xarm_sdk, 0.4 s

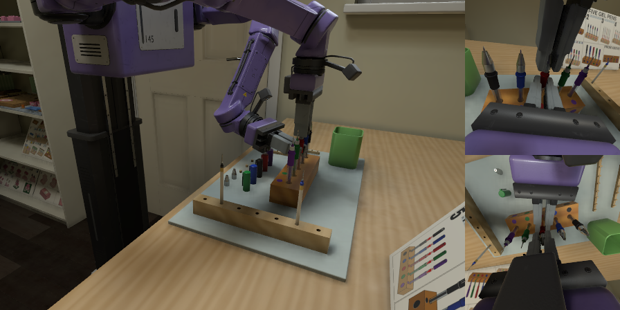R 528 -62 145, 0 0 -100, 7 100 0, 12. L 524 -61 95, 93 -30 -20, -30 -95 0, 12. Base. Camera 630 -701 333, -36 86 -37, 92 39 2
right.set_servo_cartesian([527.7, -62.5, 144.5, 179.8, 0.1, 176.0])
right.set_gripper_position(105)
left.set_servo_cartesian([523.7, -60.9, 94.7, -179.0, -78.2, -18.7])
left.set_gripper_position(106)
base.move(0.0, 0.0, 0.0)

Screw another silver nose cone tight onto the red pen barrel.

right.set_servo_cartesian([528.1, -62.3, 143.5, 180.1, -0.1, 118.1])
right.set_gripper_position(0)
left.set_servo_cartesian([523.9, -60.7, 94.6, -179.8, -78.1, -17.8])
left.set_gripper_position(0)
